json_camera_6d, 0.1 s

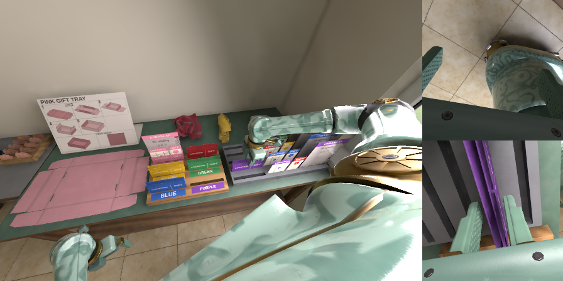R 178 94 659, 0 67 74, 18 73 -66, 27. L -383 441 543, 0 67 74, 85 -39 35, 110. Base. Head -32 48. Camera 1434, 0 -67 -74
{"right": {"position": [0.178, 0.094, 0.659], "rotation": [0.984, -0.131, 0.120, 0.178, 0.730, -0.660], "gripper": 0.027}, "left": {"position": [-0.383, 0.441, 0.543], "rotation": [-0.530, -0.630, 0.568, 0.848, -0.394, 0.355], "gripper": 0.110}, "base": [0.000, 0.000, 0.000], "head": [-0.559, 0.837]}

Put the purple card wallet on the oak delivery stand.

{"right": {"position": [0.178, 0.106, 0.672], "rotation": [0.984, -0.131, 0.121, 0.178, 0.732, -0.658], "gripper": 0.027}, "left": {"position": [-0.383, 0.441, 0.543], "rotation": [-0.530, -0.630, 0.568, 0.848, -0.394, 0.355], "gripper": 0.110}, "base": [0.000, 0.000, 0.000], "head": [-0.558, 0.838]}
